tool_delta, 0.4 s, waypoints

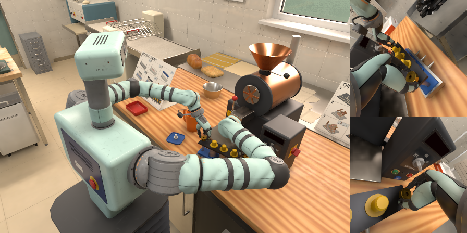R 304 743 753, 0 100 0, 100 0 -2, 14, tips 13 21 104, 13 58 105, 5 37 60. L 128 742 886, 0 100 0, -75 0 66, 13, tips 13 -22 104, 13 -59 105, 5 -36 61. Base. Camera 870, -1 57 82, 100 1 0

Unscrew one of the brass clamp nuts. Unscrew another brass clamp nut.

R500501500500500441486t501517496i502483495m500500496 L501500500500500441487t501485496i502517495m500500496 B500500500
